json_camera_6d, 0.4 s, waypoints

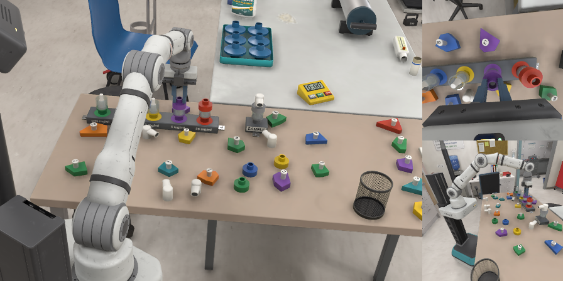R -108 -142 1914, -5 80 60, 100 8 -2, 22. Base. Camera 1109, 5 -81 -58
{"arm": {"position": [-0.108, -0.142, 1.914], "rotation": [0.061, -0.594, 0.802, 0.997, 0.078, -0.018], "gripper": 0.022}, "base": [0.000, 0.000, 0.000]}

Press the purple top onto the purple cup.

{"arm": {"position": [-0.108, -0.139, 1.916], "rotation": [0.069, -0.580, 0.812, 0.996, 0.085, -0.024], "gripper": 0.032}, "base": [0.000, 0.000, 0.000]}
